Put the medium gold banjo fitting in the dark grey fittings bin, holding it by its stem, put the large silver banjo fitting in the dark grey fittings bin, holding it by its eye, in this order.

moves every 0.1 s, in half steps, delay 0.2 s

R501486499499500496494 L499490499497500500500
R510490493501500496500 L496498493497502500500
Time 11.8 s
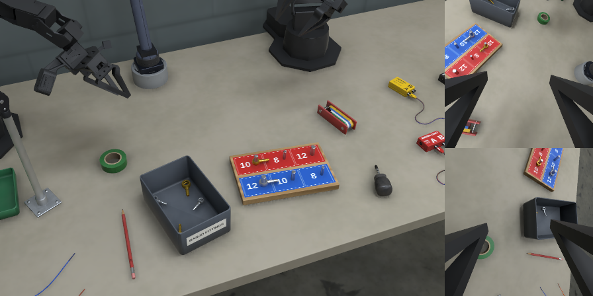C544 R445664458558581492545459420066 L535646497441572463431478569066

R521496485507500496484 L492508483496506499490
R544508471514502497500 L486528463493514499500
R570524454524504499476 L482546439490522496483
R590538437534504500500 L477564419487530493500
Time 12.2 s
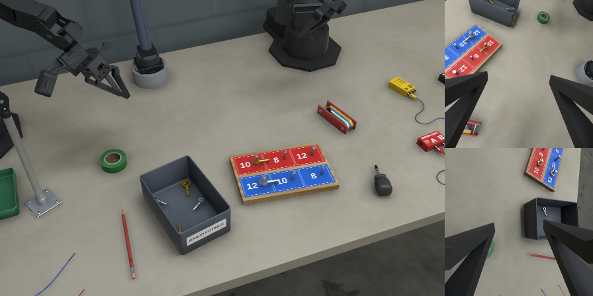C544 R446665457558581493545461420047 L534647496441572464432479570061

R601550423540504503475 L475574406486534491492
R605554416542506503500 L475584401486536491500
R605556416542506503488 L478590398487538490491
R595556423538504502500 L478596398487538490500
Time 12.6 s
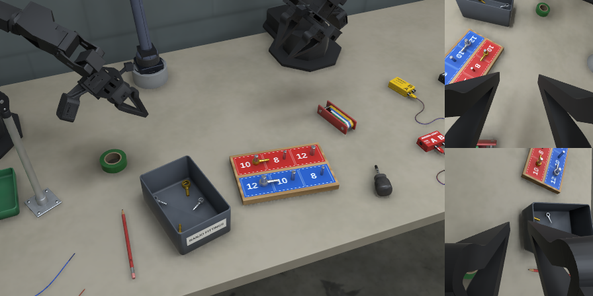C544 R459672449557582506545476414014 L532658485439573470443486581041

R584554434533504502500 L475598398487538490492
R565546447523502500500 L473598401487538490500
R546532464 L472600404487538490497
R528516478 L475594412487534490500
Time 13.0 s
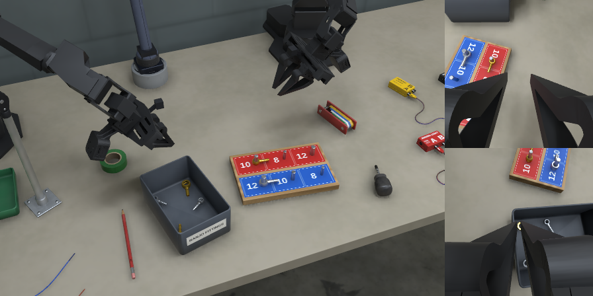C544 R472682438554581522543495410004 L529674470438575479461494592024

R517500486 L479584425489528491500
L483564443492518494500
L486542460
L489520474
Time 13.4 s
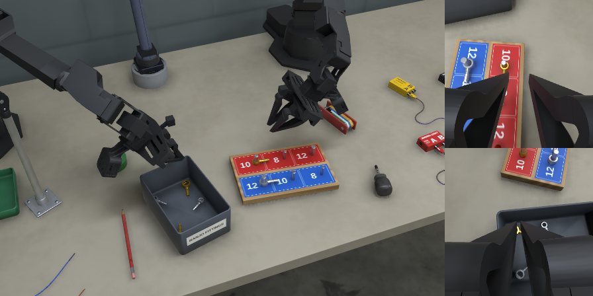C544 R476687435554581525543499410004 L525689458438578487478500598021

hold
L494494489
hold
hold
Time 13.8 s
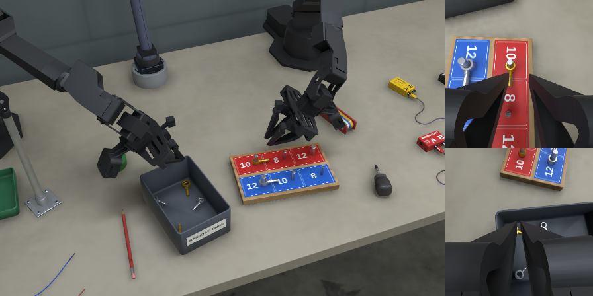C544 R476687434554581525543499410004 L524695455439578488481500598021

R507490496501502496500
R511498494
R516512496507504496500
R523528497510506496500
R524536507511506497500
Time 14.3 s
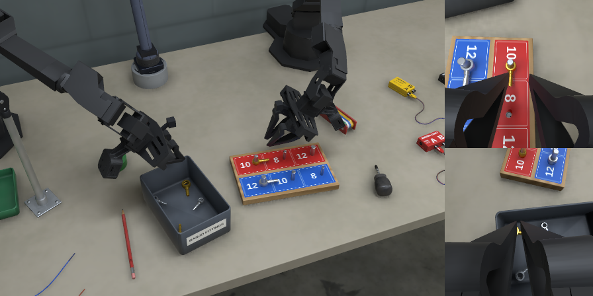C544 R477688435554580526543500410004 L524695455439578488481500598021

R520536523511506500500
R515510538509504497500
R514476548503502494500
R511460551500502492500
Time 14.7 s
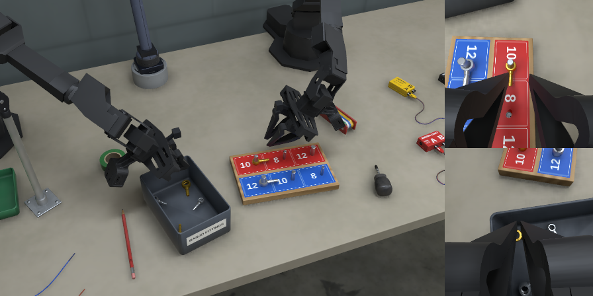C544 R479695436554579529540506409004 L524695455439578488481500598021

R512452550
R511448545
R510448535
R507448524
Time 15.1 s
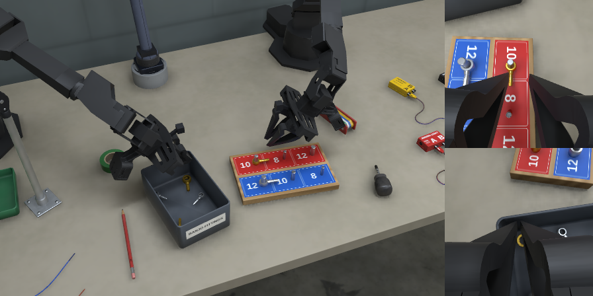C544 R480697443554579530539508408004 L524695455439578488481500598021

hold
hold
hold
R507448501 L497490491
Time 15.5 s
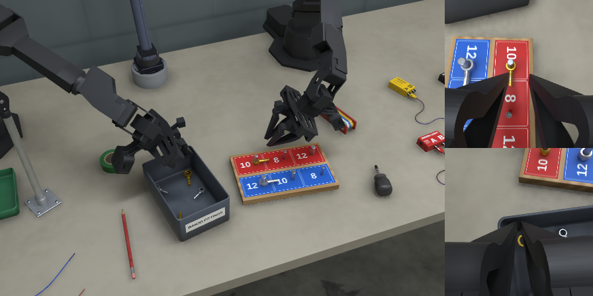C544 R480696447554579530539508408004 L524695455439578488481500598021

R506434486496500490500 L496502493497498503500
R504414470494500489500 L496516493499496504500
R496378462 L496536490497494506500
R482348462493500487510 L496552487499494507500
R446338477493500490500 L496554487
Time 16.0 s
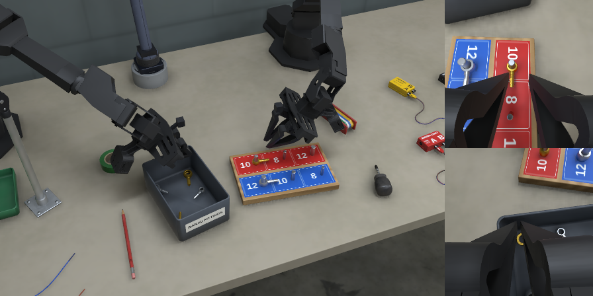C544 R480695445553579531540509409004 L524696454438578487480500598021

R412346494494500491540 L499548487
R384362510494498491536 L499534490499496501500
R373384519496498493540 L499520493499496501479
R390404519496498493535 L499508496
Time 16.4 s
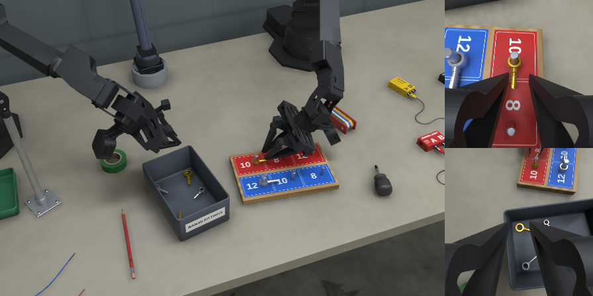C544 R472679442553579530540508409027 L523705453437576486479500598021

R415420516
R446438511496500493500
hold
hold
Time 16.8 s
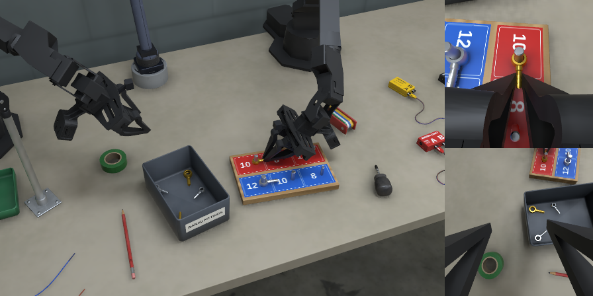C544 R456669444553579531541508409063 L523707452437576485477500597006

hold
L499470496494502500500
R494468503 L499440490489502500500
L497412491
L493386493487502501500
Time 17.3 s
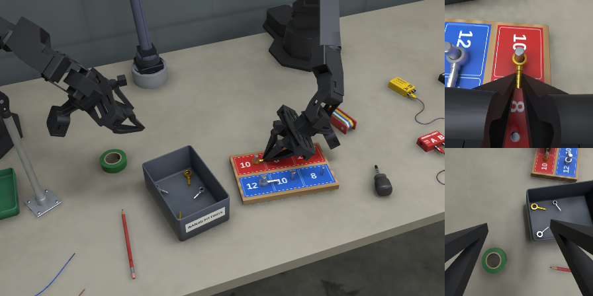C544 R454668445553579530540508409066 L523707452437576485476500597006

L485366487487500501500
L470368481487496501500
L444396466492492500500
L417428453496486499500
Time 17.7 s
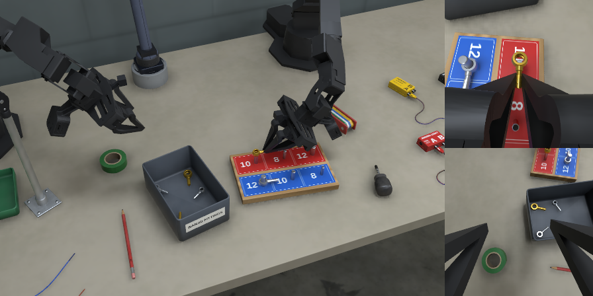C544 R454668445553579530540508409066 L523698452437576485476500597005

L386446438499480499500
L366464430499476499500
L356474425499476499500
L358474427497476497500
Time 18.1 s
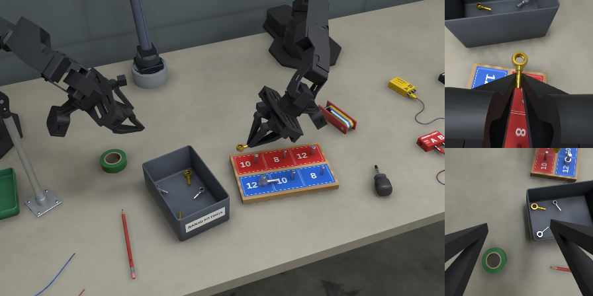C544 R454668445553579530540508409066 L511689446439577480467499594005

L365476431497478497500
L376480440497482497500
L400482453497486497500
L425484464
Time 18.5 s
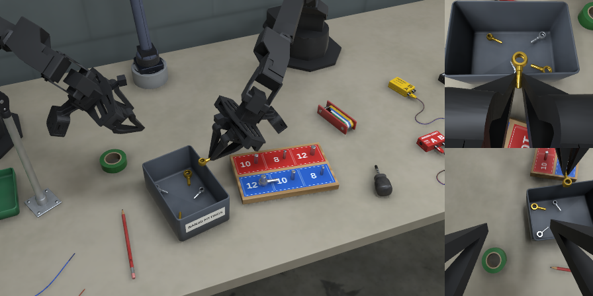C544 R454668445553579530540508409066 L491688435444578473454498589005

L455484477496496499500
L475482486
hold
hold
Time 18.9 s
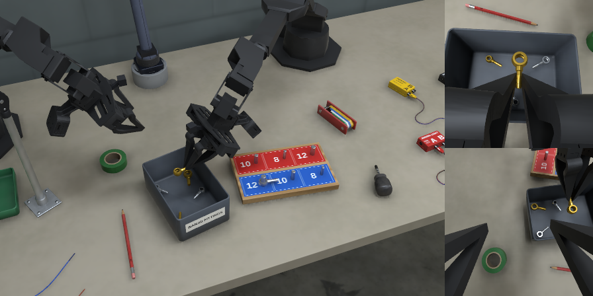C544 R454668445553579530540508409066 L480689430447580471450498586005

L489492494497500500500
L482512493500498497500
L472542488503496492500
L463566483507496487500
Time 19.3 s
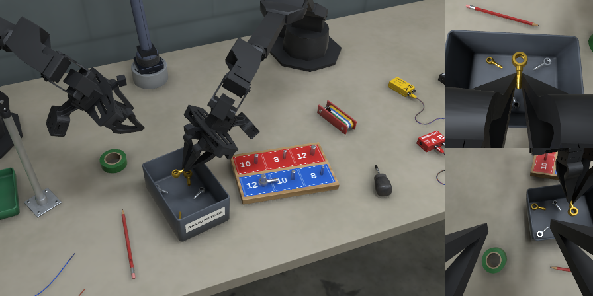C544 R454668445553579530540508409066 L479689429448580471449499586005

L462574481507496487500
L465568484506498489500
L475544488
L485518493497500497510
